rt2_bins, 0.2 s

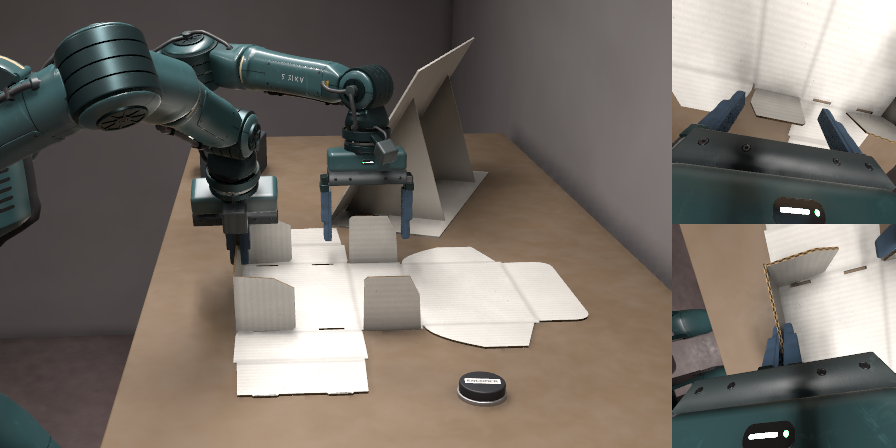R 419 47 46, 2 40 -92, 100 0 2, 3. L 601 122 52, 1 -5 -100, -100 -1 -1, 102. Base. Camera 477 -1212 500, 6 95 -31, 100 -6 0

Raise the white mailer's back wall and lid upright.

0 128 128 128 128 128 128 255 119 127 133 128 128 128 18 128 128 128
